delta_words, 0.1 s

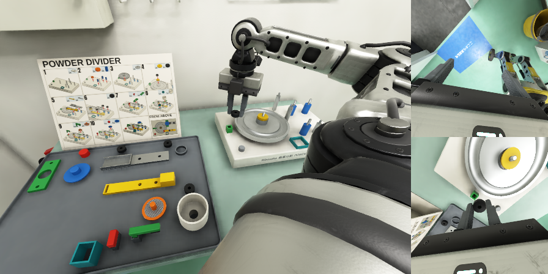R 97 282 437, 0 100 0, 90 -1 -44, 28. L -428 225 -287, 0 100 0, 68 0 73, 110. Base. Head -47 42. Camera 422, 0 67 74, 100 0 0

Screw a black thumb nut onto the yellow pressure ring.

R right 36 up 13 away 10 ccw 8 close 12 L right 0 B500500500
